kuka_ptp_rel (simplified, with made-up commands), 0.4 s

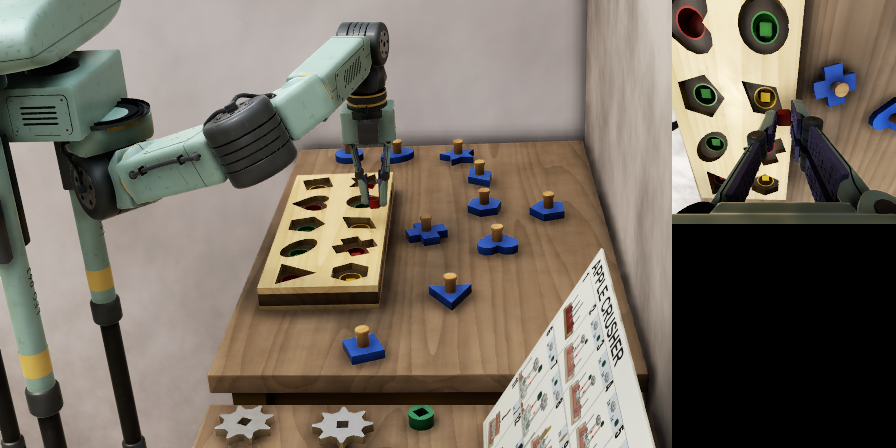R joints 43 109 -76 119 -67 93 -17, 599 142 97, 1 0 -100, 99 10 1, 16. Torso joints 591. Base. Camera 830 -1421 751, -17 90 -41, 99 15 -8

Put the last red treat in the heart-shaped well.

PTP_REL {A1 -8.40, A2 0.11, A3 3.04, A4 7.60, A5 1.66, A6 -1.20, A7 18.13}
GRIP(11.8)
